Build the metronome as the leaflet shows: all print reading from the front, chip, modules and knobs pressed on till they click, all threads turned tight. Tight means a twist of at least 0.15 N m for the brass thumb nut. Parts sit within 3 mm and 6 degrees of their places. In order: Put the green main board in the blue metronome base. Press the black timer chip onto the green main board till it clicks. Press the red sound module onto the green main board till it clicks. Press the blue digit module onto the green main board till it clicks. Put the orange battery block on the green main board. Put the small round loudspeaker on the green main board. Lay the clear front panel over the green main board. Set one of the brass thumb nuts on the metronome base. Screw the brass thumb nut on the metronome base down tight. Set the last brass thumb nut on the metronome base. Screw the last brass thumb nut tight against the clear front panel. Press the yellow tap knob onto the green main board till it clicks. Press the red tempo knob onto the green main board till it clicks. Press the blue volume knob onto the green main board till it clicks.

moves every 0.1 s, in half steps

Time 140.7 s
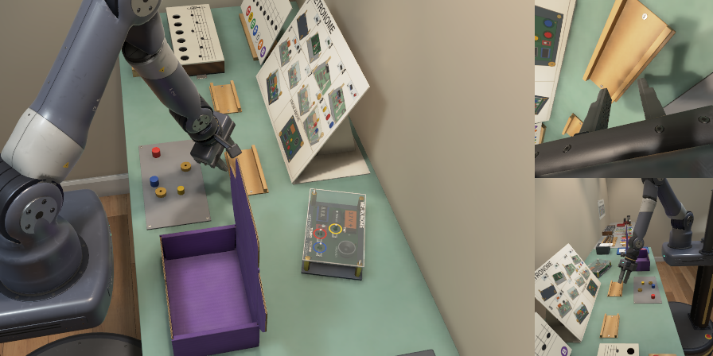C546 R482756511524592531462539416038e449622468

R403510504460440520500
R416510502461442517500
R431510502463446513500
R451508502470456509500
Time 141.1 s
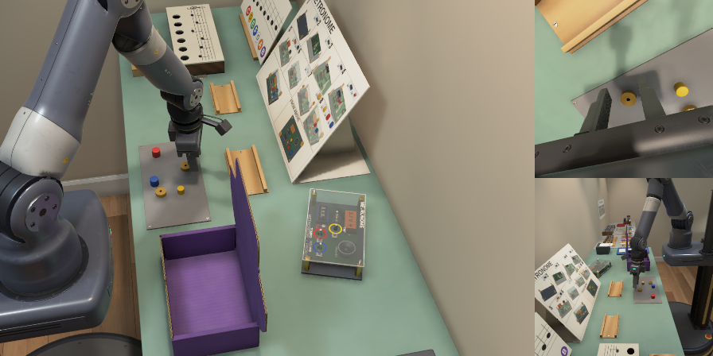C546 R464758511503600509500509400038e443622474

R470504502479470505500
R486502500489484502500
R494502499496496501500
R500500500
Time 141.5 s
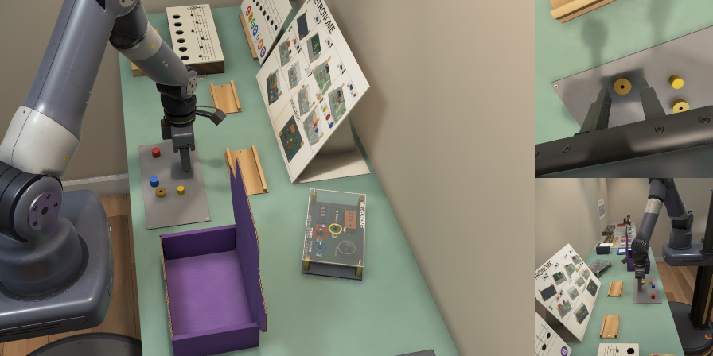C546 R459759511500600498515498401038e440624477

hold
hold
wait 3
R500500500
hold
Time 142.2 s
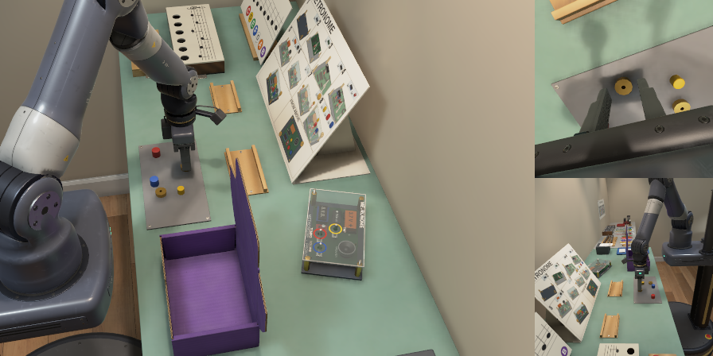C546 R460759512500600498514498401038e441625477

hold
hold
R498504497501494502500
R496510498502488503500
R497520499501490502500
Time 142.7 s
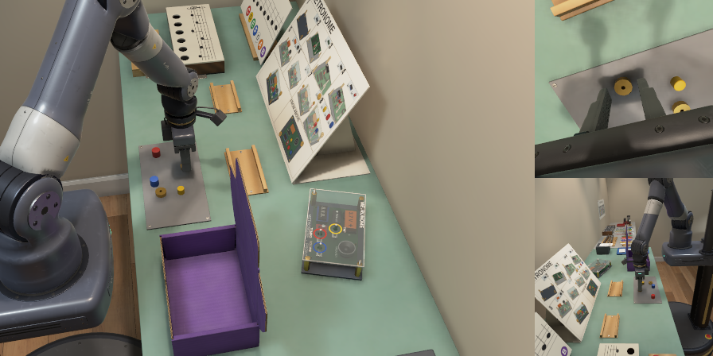C546 R459760512499600499518499402038e441625477

R499524498
R499516498500498500500
hold
hold
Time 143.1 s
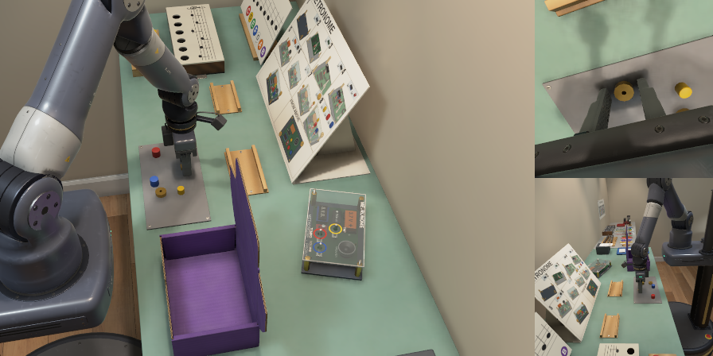C546 R459763512499600499521499402038e442628479

R499498498500500500462
hold
hold
hold
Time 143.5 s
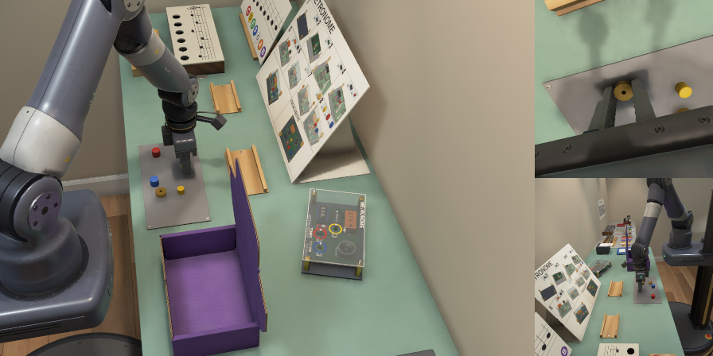C546 R459763512499600499521499402023e442628479

hold
hold
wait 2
R507482495502498499500
R516462491502496499500
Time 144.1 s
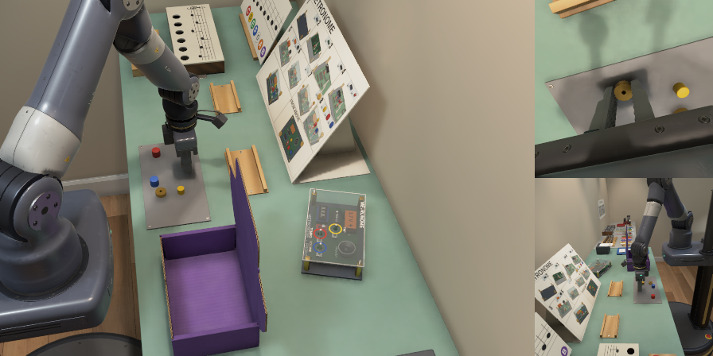C546 R460761511499600500522500402022e442627478

R537448484500492500500
R559442476498490501500
R576448469500490500500
R585458465500490500500
